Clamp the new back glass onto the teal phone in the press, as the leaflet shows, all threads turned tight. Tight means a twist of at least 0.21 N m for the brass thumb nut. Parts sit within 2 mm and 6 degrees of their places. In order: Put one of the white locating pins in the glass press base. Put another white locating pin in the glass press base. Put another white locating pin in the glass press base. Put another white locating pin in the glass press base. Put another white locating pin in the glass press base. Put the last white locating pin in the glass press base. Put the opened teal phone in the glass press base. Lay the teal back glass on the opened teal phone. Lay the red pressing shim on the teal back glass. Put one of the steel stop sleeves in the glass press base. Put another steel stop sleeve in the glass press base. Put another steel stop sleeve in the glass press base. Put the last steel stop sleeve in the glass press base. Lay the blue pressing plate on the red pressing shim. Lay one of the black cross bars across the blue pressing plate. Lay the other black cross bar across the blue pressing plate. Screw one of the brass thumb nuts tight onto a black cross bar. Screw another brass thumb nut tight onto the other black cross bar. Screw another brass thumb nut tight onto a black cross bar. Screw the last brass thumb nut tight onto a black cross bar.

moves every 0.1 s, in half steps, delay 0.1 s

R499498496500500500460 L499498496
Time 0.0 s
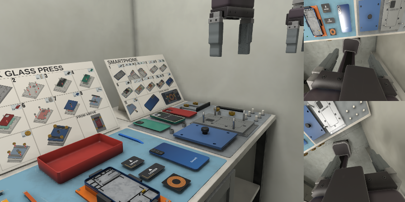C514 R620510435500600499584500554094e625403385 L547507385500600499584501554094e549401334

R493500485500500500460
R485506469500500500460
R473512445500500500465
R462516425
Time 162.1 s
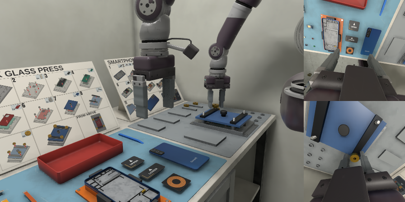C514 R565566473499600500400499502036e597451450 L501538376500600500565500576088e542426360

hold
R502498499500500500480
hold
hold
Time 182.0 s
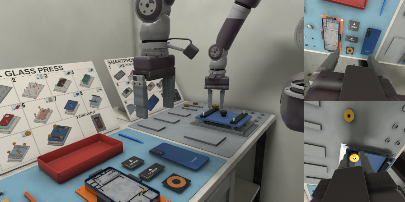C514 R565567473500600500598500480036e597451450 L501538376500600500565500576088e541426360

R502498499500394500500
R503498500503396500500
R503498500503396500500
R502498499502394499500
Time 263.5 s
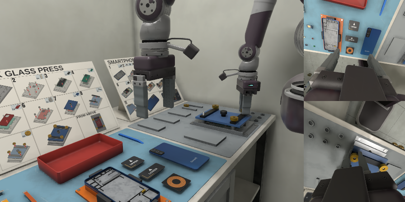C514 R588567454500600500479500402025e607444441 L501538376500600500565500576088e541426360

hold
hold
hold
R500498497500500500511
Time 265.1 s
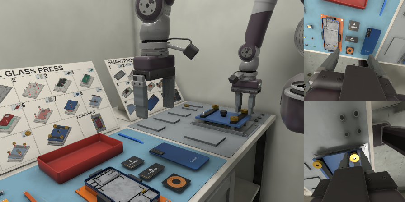C514 R588567454500600500579500439036e608444440 L501538376500600500565500576088e541426361

R502498499501396502500
R502498499500396500500
R503498500502394499500
R503498500502394499500
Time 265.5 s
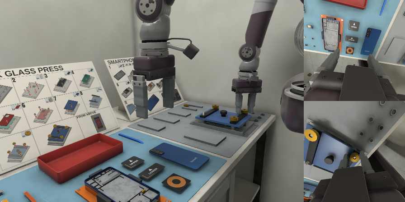C514 R588567454500600500599500512036e608444440 L501538376500600500565500576088e541426361

R502500499502396499500
R502500499500396500500
R502498499500394500500
R503498500502394499500
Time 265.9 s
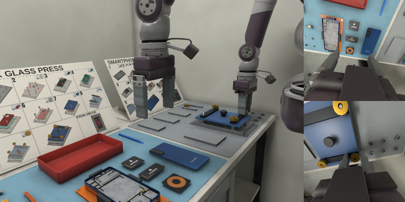C514 R588567454500600500561501579036e608444440 L501538376500600500565500576088e541426361

R503498500503396500500e506502495 Le498500501
R502498499503396500500
R503498497502396499500
R502500499500418500500
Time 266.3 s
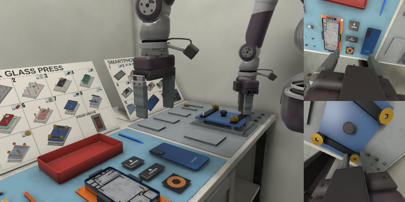C514 R588567454500600500488500599036e608444440 L501538376500600500565500576088e541426361

R503500500500460500500
hold
R502498499
hold
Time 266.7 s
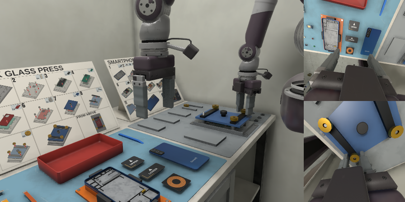C514 R588567454500600500461500592036e608444440 L501538376500600500565500576088e541426361

R502498499500500500480
hold
hold
hold
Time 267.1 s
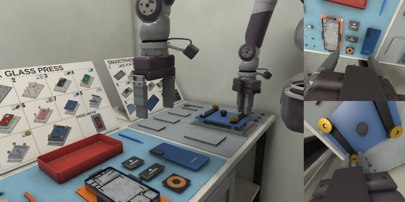C514 R588567454500600500461500592025e608444440 L501538376500600500565500576088e541426361

R503500500500526500500
R503500500500570500500
R503500497498600501500
R503500497498610501500
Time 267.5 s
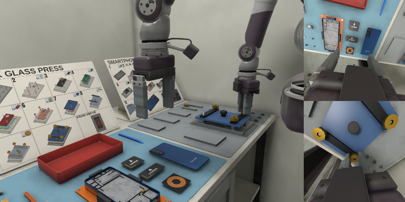C514 R588567454500600500494500600025e608444440 L501538376500600500565500576088e541426361

R503500497498612501500
R503500497498612501500
R503500497498610501500
R502500496497610503500
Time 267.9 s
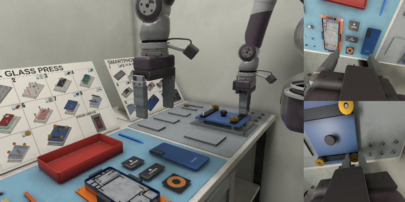C514 R588567454500600501569499572025e608444440 L501538376500600500565500576088e541426361

R502500496497612503500e506502498 Le498500501
R502500496497614503500
R502500496498612501500
R502500496498612501500
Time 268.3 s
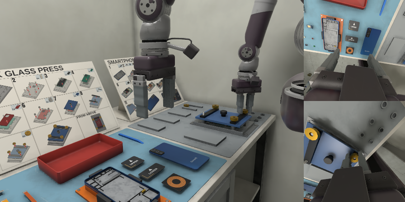C514 R588567454500600500600500497025e608444440 L501538376500600500565500576088e541426361

R500500497500612503500
R500500497500612503500
R499500496500604503500
R499500496500588503500
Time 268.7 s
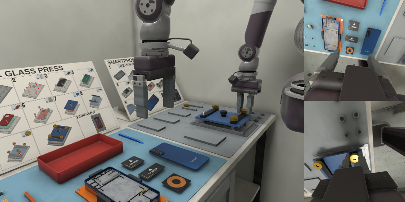C514 R588567454501600500566500425025e607444440 L501538376500600500565500576088e541426361

R499500496500572503500
R500498497500558503500
R499498498500542503500
hold
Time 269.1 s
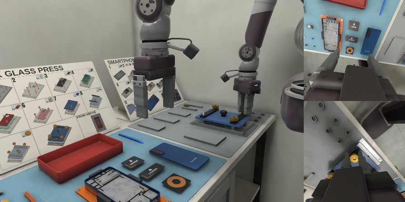C514 R588567454500600500523500403025e608444440 L501538376500600500565500576088e541426361

hold
hold
R500498497500504500515
hold
hold
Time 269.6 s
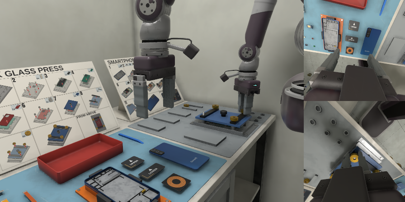C514 R588567454500600500518500402025e607444440 L501538376500600500565500576088e541426361

hold
R501488502500500503500
R500470503500496503500
R486460521500480500500
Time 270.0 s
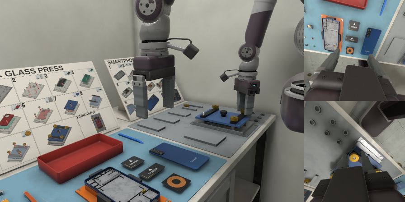C514 R588566454500600500517500402040e608443440 L500538376500600500565500576088e541426361

R465466552502452496500
R450476577503430495500
R441486589502422496500
R440492591503420497500
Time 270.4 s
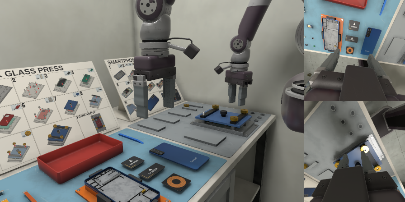C514 R581559464501600501547500412040e608441442 L501538376500600500565500576088e541426361

R440496591506418498500
R441498589506418498500
R438500589506418498500
R437504590507418499500
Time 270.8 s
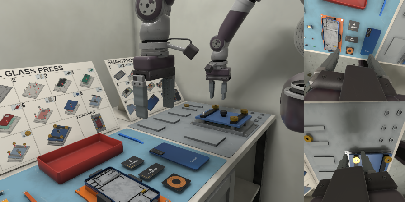C514 R567559483502600503589499455040e601448452 L501538376500600500565500576088e541425361

R437510590507418502500
R438514589507418502500
R440518588507420502500
R445522578507428502500
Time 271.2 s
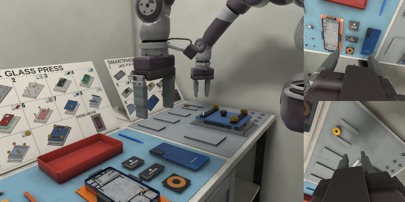C514 R554561502499600507599500514040e594459462 L501538376500600500565500576088e541425361

R453526566505438503500
R465528549505454503500
R477528532503470503500
R485522517503482503500
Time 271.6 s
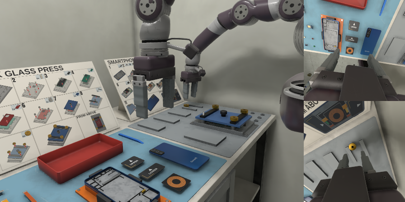C514 R543567517495600507583500556040e589474470 L501538376500600500565500576088e541425360

R494516508
R498510501501498502500
R502506499
hold
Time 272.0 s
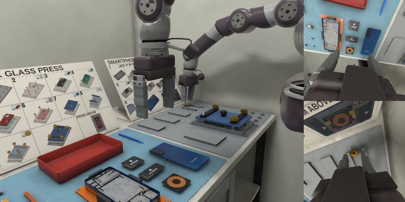C514 R541571519493599507577500563040e588479472 L501538376500600500565500576088e541425360

hold
R502498499
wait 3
R500506497
R497514497
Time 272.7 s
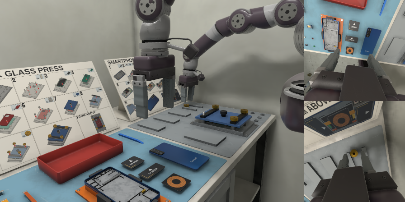C514 R541571519493599508577501563040e588480472 L501538376500600500565500576088e541425360

R497518497
R499520498
R502516499
R503512497
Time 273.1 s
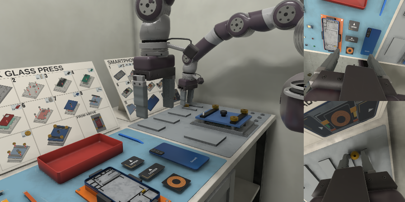C514 R540576519493599507577501563040e587483472 L501538376500600500565500576088e541425360

hold
hold
hold
R502498499502500499476
hold
